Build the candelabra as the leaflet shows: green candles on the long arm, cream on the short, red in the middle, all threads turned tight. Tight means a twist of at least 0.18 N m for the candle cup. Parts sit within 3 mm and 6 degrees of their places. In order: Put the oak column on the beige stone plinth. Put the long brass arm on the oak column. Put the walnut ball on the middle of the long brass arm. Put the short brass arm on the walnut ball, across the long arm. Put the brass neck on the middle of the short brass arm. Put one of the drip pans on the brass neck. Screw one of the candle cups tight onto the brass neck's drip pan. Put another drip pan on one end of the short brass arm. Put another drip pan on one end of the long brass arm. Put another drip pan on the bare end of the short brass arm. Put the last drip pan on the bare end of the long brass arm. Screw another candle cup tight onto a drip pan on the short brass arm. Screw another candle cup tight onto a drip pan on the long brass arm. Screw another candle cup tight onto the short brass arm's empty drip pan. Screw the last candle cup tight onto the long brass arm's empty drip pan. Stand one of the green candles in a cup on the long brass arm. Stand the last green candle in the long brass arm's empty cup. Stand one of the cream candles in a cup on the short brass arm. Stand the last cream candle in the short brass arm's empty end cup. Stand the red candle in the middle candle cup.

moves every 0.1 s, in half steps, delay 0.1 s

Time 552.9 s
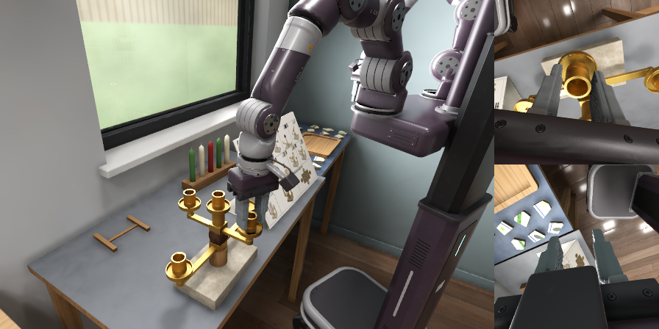C526 R617562545500600500571500430040e650450519 L507593378500600501423500436036e541481406

L502498500502386500500
L502498500502384500500
L502498500500384500500
L502498502500386500500
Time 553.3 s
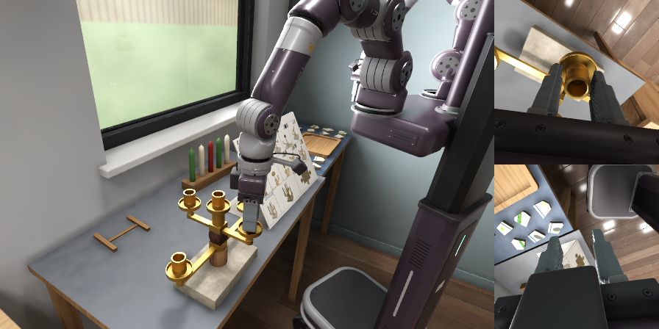C526 R617562545500600500571500430040e650450519 L507593378499600501497501400036e541481406

L502498502500386500500
L502498502500384500500
L502498500500384500500
L502498500502386500500
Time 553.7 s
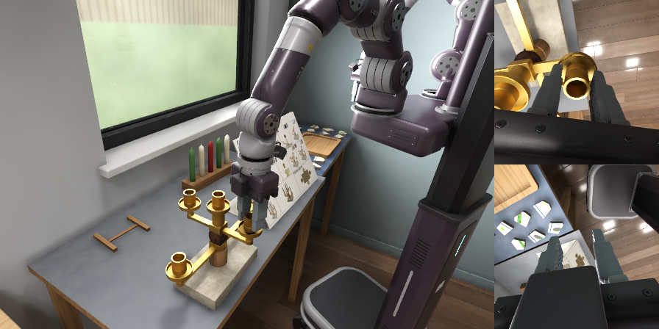C526 R617562545500600500571500429040e650450519 L507593378500600500572500431036e541481406

L502498500502386500500
L500498500500384500500
L500498502500384500500
L502496502500386500500
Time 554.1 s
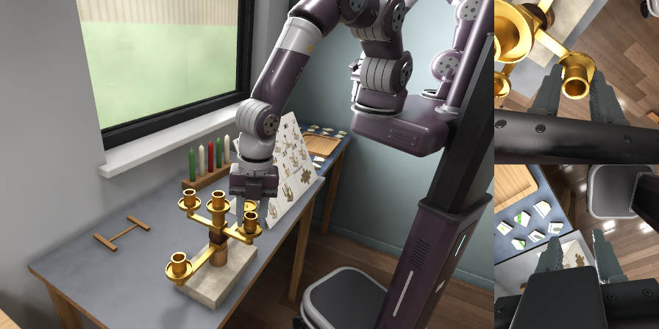C526 R617562545500600500571500430040e650450519 L507593378500600501600500508036e541481406

L502496500500386500500
L502498500500386500500
L502498500500384500500
L502498502500388500500
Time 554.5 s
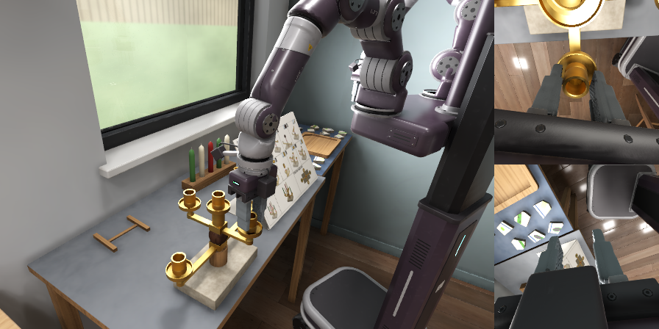C526 R617562545500600500571500430040e650450519 L507593378500600501561499580036e541481406

L502498502500406500500
L502498502498434500483
L502498500498488500500
L502498502500540500500
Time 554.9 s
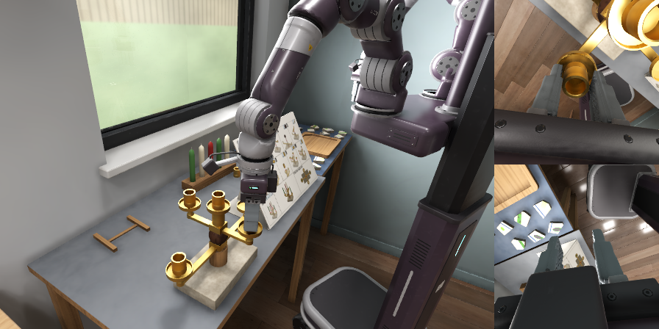C526 R617562545500600500571500430040e650450519 L507593378500600501497499600029e541481406

L502498502500582500500
L502498502500608500500
L502498502500618500500
L502498502500618500500
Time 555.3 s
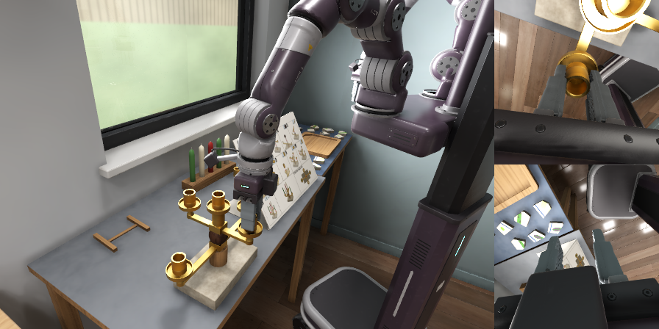C526 R617562545500600500571500430040e650450519 L507593378500600500546500589028e541481406

L502498502500618500500
L501498504500620500500
L501498504500620500500
L501498504500618500500
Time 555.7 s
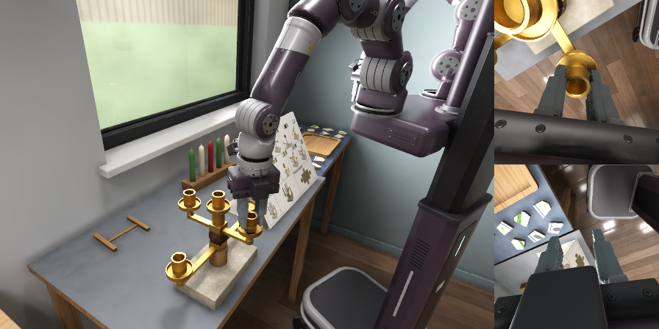C526 R617562545500600500571500430040e650450519 L507593378500600500597500522028e541481406

L502498502500618500500
L502498502500620500500
L502498502500618500500
L502498502500618500500
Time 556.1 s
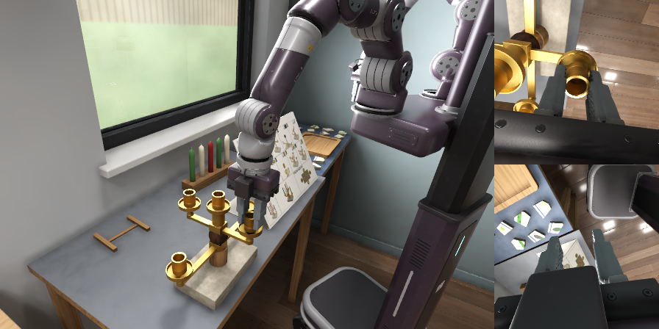C526 R617562545500600500571500429040e650450519 L507593378500600500580500440028e541481406

L502498502500618500500
L502498502500620500500
L502498502500620500500
L502498502500618500500
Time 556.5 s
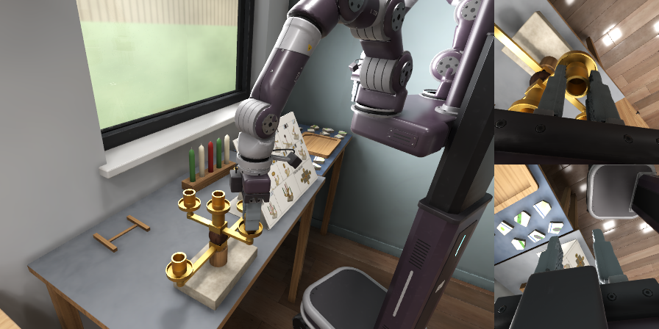C526 R617562545500600500571500429040e650450519 L507593378500600500506500400028e541481406

L502498500500618500500
L502498500500618500500
L502498500500618500500
L502498500500616500500
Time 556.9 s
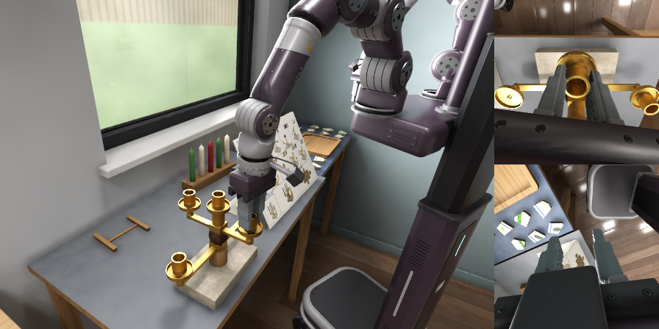C526 R617562545500600500571500429040e650450519 L507593378500600500428500431028e541481406

L502498500500598500500
L502498500500574500500
L502498500500540500500
L502498500500514500500
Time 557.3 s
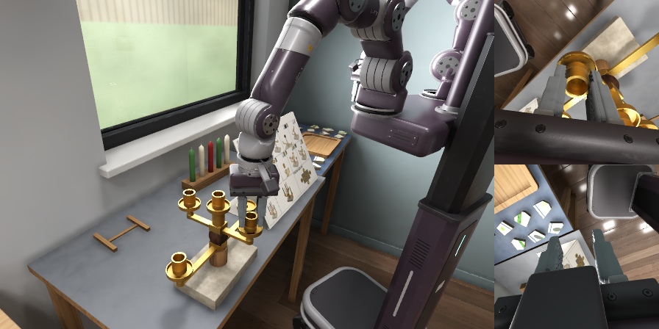C526 R617562545500600500571500430040e650450519 L507593378500600501400500495028e541481406

hold
hold
L502498500500474500510
L502498500500444500508
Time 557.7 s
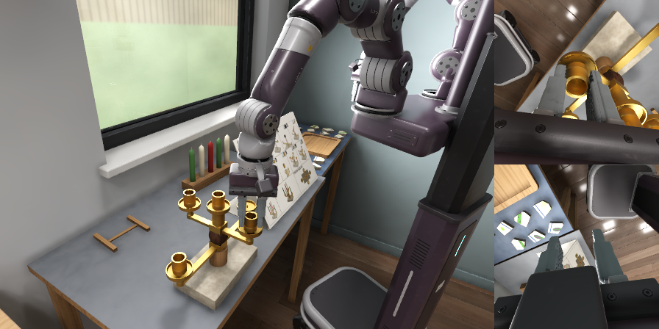C526 R617562545500600500571500430040e650450519 L507593378500600501400500501028e541481406

Re500502500 L502500500500414500500e495498495
L502498500500392500500
L502498502500382500500
L502498502500382500500
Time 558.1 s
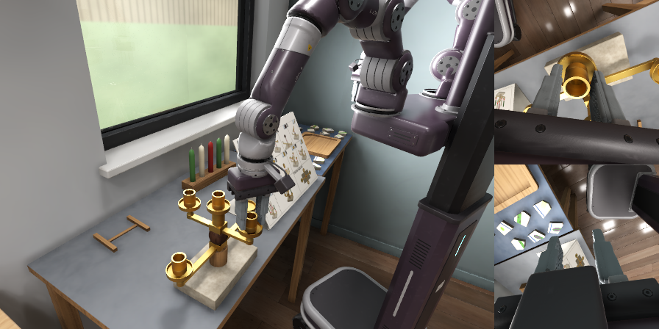C526 R617562545500600500571500430040e650450519 L507593378500600500416500446036e540481405

L502498502500382500500
L502498500500382500500
L500498500500382500500
L502498500502380500500
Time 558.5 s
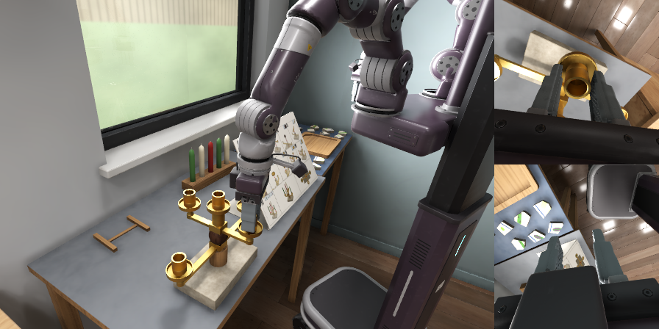C526 R617562545500600500571500430040e650450519 L507593378500600500486500401036e540481405

L502498502502380500500
L502498502500382500500
L502498502500382500500
L502498500500382500500
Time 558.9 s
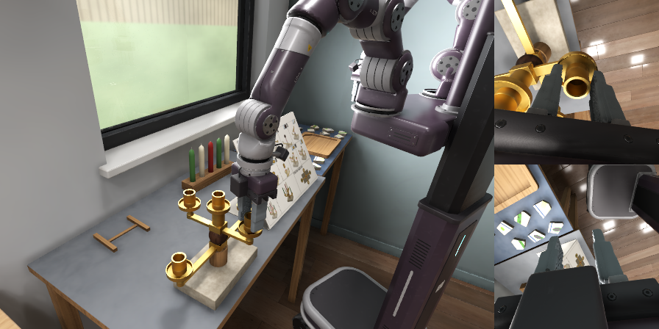C526 R617562545500600500571500430040e650450519 L507593378500600501567501426036e540481405

L502498500500382500500
L502498500500382500500
L502498502500382500500
L502498502500380500500
